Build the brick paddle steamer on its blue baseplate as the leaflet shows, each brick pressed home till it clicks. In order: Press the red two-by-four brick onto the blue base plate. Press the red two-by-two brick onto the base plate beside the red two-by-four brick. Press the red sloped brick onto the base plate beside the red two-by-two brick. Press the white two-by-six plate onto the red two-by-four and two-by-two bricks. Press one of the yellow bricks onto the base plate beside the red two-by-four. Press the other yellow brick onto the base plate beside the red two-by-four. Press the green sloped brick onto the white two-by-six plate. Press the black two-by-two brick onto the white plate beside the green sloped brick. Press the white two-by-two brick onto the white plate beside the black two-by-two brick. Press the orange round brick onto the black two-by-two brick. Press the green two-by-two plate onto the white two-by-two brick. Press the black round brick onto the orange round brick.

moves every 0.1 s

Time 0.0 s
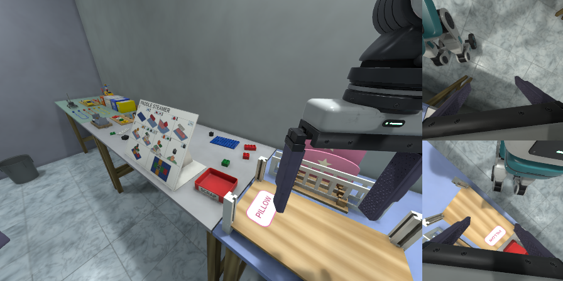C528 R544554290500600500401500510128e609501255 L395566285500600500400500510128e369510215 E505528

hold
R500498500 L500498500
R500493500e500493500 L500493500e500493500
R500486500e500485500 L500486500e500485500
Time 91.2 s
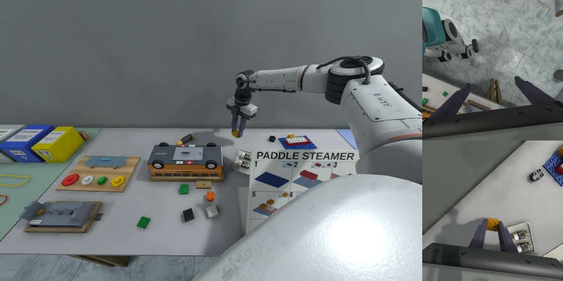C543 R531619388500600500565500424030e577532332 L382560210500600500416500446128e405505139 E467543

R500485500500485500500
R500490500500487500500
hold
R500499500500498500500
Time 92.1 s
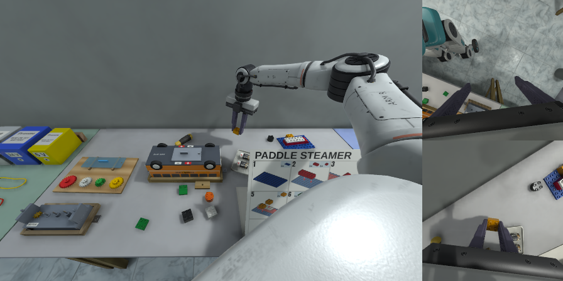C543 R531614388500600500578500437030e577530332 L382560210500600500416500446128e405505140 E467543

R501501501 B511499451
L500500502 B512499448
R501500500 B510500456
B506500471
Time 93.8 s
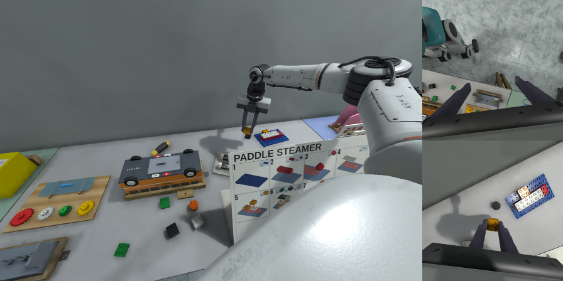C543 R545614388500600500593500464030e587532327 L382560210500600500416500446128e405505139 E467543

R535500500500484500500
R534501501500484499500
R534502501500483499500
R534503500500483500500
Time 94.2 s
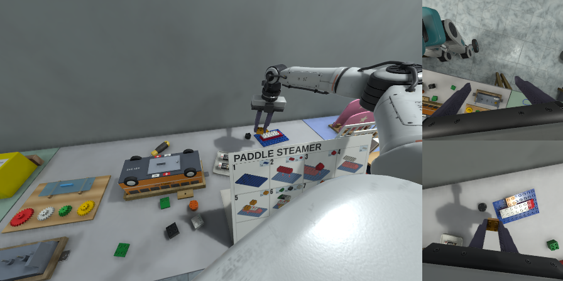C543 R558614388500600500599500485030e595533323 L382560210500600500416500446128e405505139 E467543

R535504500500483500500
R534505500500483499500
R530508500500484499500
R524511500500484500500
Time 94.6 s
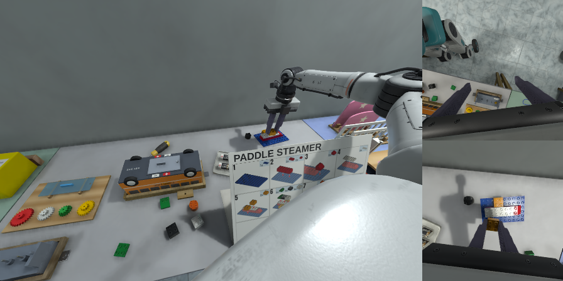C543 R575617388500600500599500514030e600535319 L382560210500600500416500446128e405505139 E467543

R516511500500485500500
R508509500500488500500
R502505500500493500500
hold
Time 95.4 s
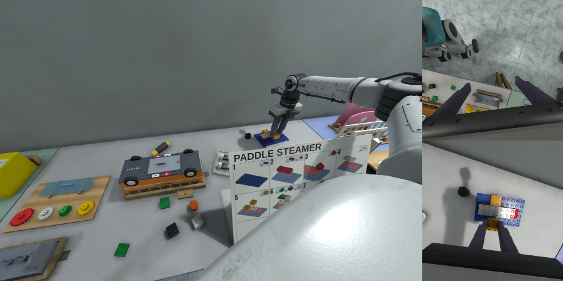C543 R580623388500600500595500532030e601537318 L382560210500600500416500446128e405505139 E467543

R501517500
R500517501
R499512502
R499506502
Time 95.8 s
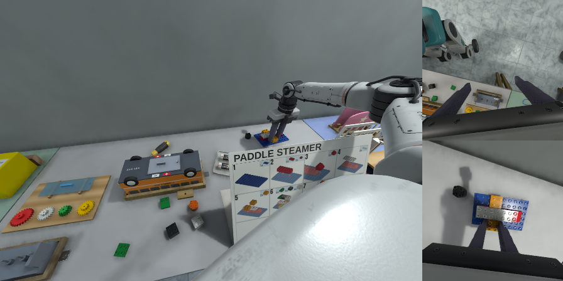C543 R580629389500600500595500532030e599538320 L382560210500600500416500446128e405505139 E467543

R500503501
R500503500e498497502 Le500500500
R500503500
hold
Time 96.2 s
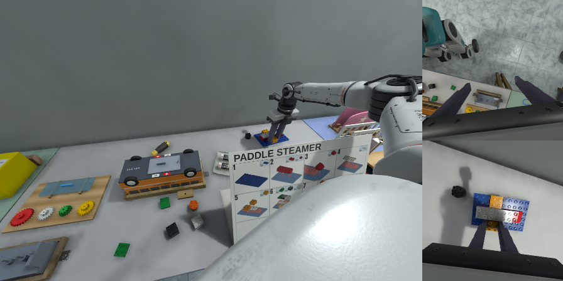C543 R580630389500600500595500532030e598538320 L382560210500600500416500446128e405505140 E467543

hold
R500506500
R500510500
R500512500
R500514500
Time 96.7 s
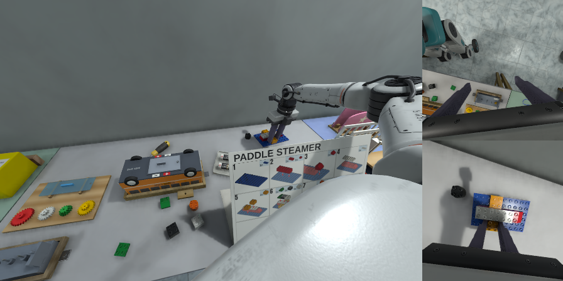C543 R580630389500600501595500532030e598538321 L382560210500600500416500446128e405505140 E467543

R500515500
R500514500
R500509500
R500503500
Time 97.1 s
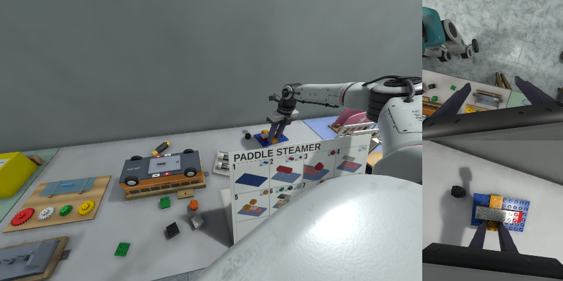C543 R580630389500600500595500532030e598538321 L382560210500600500416500446128e405505140 E467543

R500502500
hold
hold
R500501500500500499518
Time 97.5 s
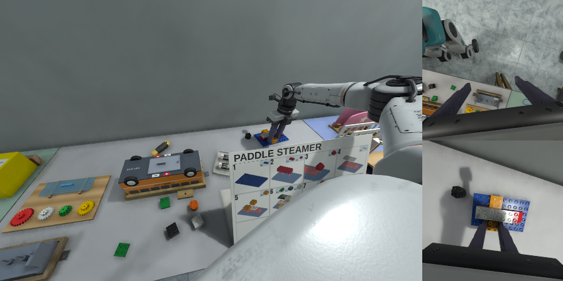C543 R580630389500600500595500532030e598538320 L382560210500600500416500446128e405505140 E467543

R500500500
R500500500499500500500
hold
hold
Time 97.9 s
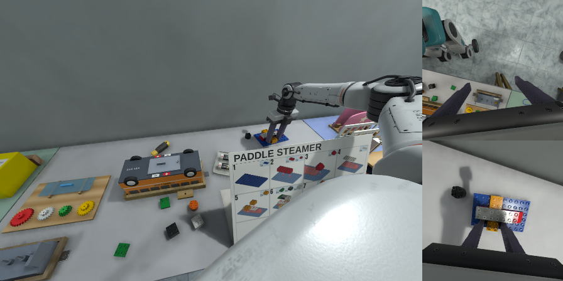C543 R579630389500600500595500532048e598538321 L382560210500600500416500446128e405505139 E467543

hold
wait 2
R500489499
R498477497501500500500
R488470488
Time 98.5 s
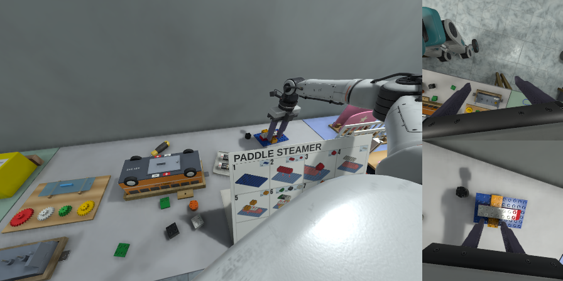C543 R579625388500600500595500532048e600537319 L382560210500600500416500446128e405505139 E467543

R478469476
R471474468
R467480464499501500500
R465484463
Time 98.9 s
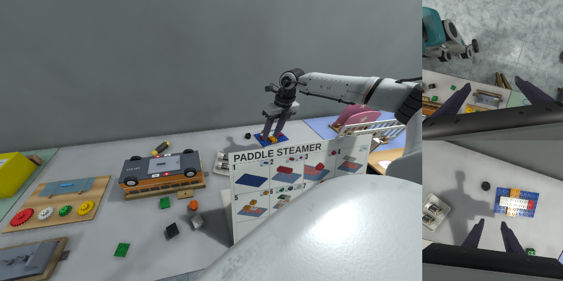C543 R565613374500600501595499531048e607536312 L382560210500600500416500446128e405505139 E467543

R464486462
R464488461499501500500
R464488462
R463488462
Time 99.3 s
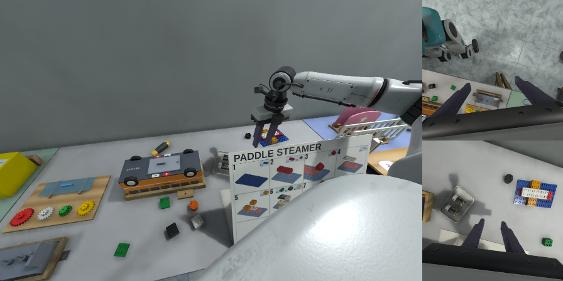C543 R549607357501600501595499530048e609536311 L382560210500600500416500446128e405505139 E467543

R461488463e492492507
R460489465e488489512
R460488467499501500500e482488516
R458488468e477486519
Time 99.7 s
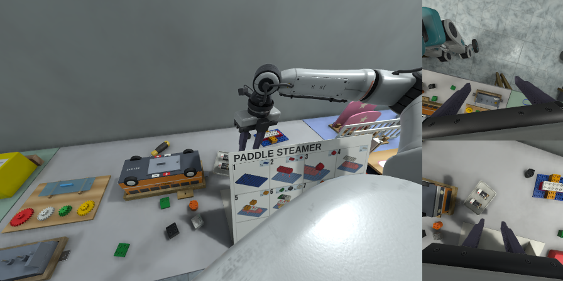C543 R534602343501600501595499530048e603532316 L382560210500600500416500446128e405505139 E467543

R457488470e471485521
R456488471e467483521
R455489473499501501500e463482520
R454488476e459482518
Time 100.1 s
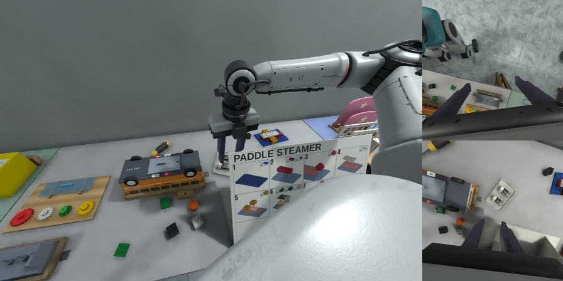C543 R512596329501600501596499529048e588524325 L382560210500600500416500446128e405505139 E467543

R453488477
R452488479
R452488480
R451490481500501501500
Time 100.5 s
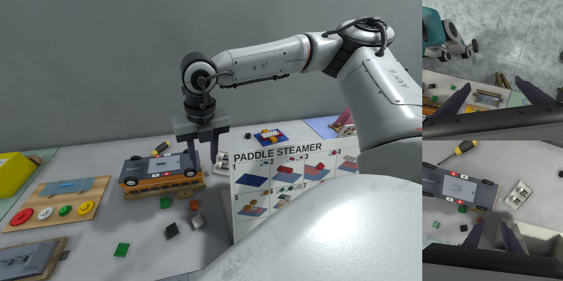C543 R490591320501600501596499528048e567517332 L382560210500600500416500446128e405505139 E467543

R451494482e448488502
R451501482e448492499
R452509482e449498497
R457521484499501501500
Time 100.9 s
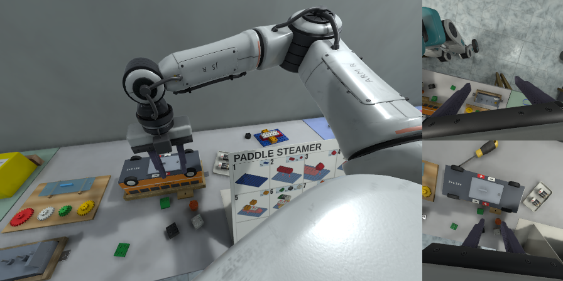C543 R469593312501600501596499527048e543514332 L382560210500600500416500446128e405505139 E467543

R463532487
R472542491
R481547494
R490547497
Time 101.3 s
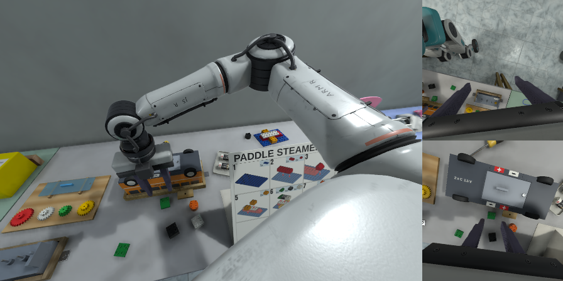C543 R458609308501600500596499527048e527522330 L382560210500600500416500446128e405505139 E467543

R496543500501501501500
R499532501
R500520500
R500510500
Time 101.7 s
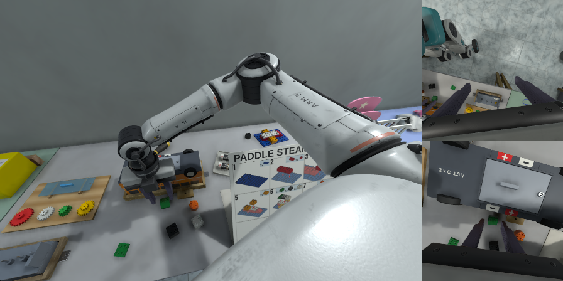C543 R457623308500600500597500526048e524530330 L382560210500600500416500446128e405505139 E467543

hold
hold
hold
R501507500
R501516499499500500500
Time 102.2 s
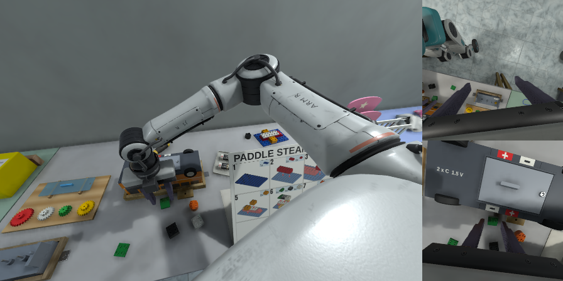C543 R457624308500600501597500526048e524531331 L382560210500600500416500446128e405505139 E467543

R501519499
R500516499
R500509500
R500503500
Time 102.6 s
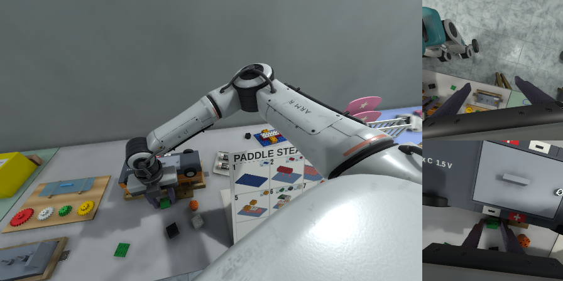C543 R457632308500600500597500526048e523535330 L382560210500600500416500446128e405505139 E467543

hold
R500500500500499500460
R500500500500499500460
R500500500500500500460
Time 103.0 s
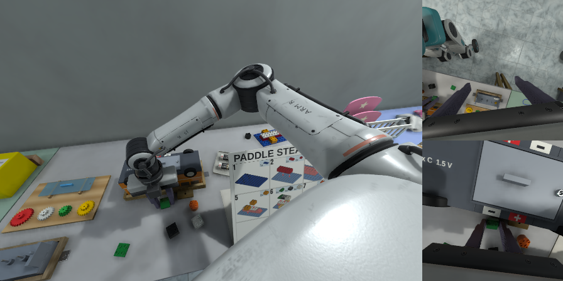C543 R457632308500600500596500526031e523535331 L382560210500600500416500446128e405505139 E467543

R500500500500500500460
hold
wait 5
R500489500
R500476500500501500500
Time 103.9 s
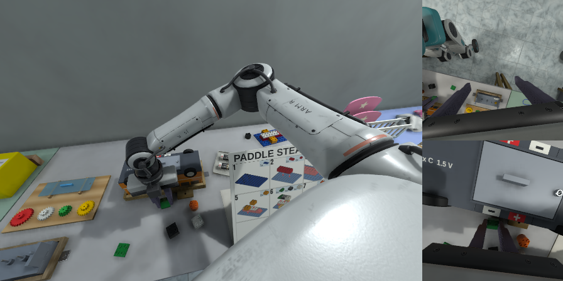C543 R457632308500600500596500527030e523534331 L382560210500600500416500446128e405505139 E467543

R500463500500505500500
R500454500500510500500e507472499
R501450501500512500500
R503449502500512499500
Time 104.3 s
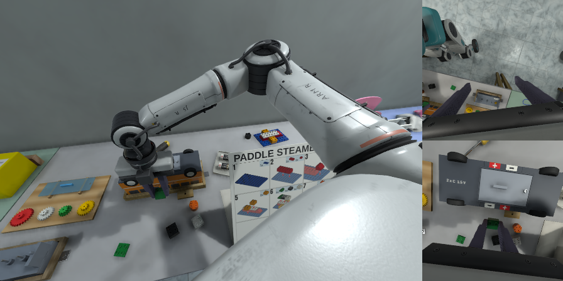C543 R457611308499600500599501514030e527523331 L382560210500600500416500446128e405505139 E467543

R506450504500512499500
R511452508500511499500
R519458514500511500500
R526465520500512500500
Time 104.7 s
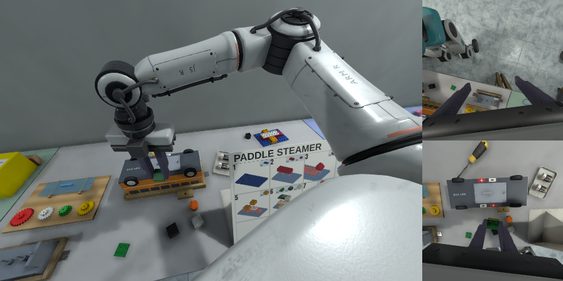C543 R461592311500600500600500499030e535513330 L382560210500600500416500446128e405505139 E467543

R533475525500512499500
R537486529500511499500
R539498530499511499500
R540505531500512499500e542505501
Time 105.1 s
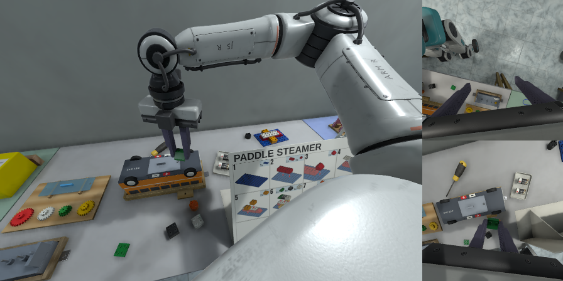C543 R478583324500600500598500478030e553512331 L382560210500600500416500446128e405505139 E467543

R540510531500512500500e541505498
R539512530500511500500e540509497
R539513530500511499500
R539514530501512499500
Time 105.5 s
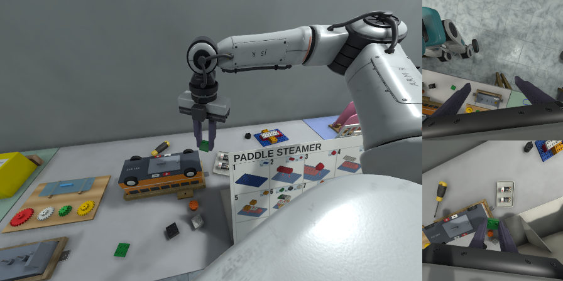C543 R496588337500600499592500461030e571516330 L382560210500600500416500446128e405505139 E467543

R539514530501512499500
R539514530500512499500
R539513531500511500500
R539513530501511500500
